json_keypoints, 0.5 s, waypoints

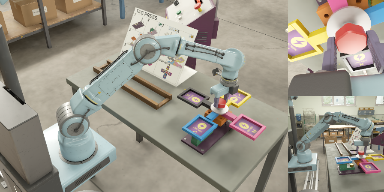R 556 -379 141, -1 -1 -100, -98 20 1, 44. Base. Camera -394 -836 952, 56 55 -62, 70 -72 0
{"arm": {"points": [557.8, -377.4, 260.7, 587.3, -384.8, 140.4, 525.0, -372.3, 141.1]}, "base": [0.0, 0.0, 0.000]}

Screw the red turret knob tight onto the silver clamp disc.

{"arm": {"points": [537.7, -395.2, 247.6, 542.6, -421.2, 127.6, 533.4, -369.2, 127.6]}}
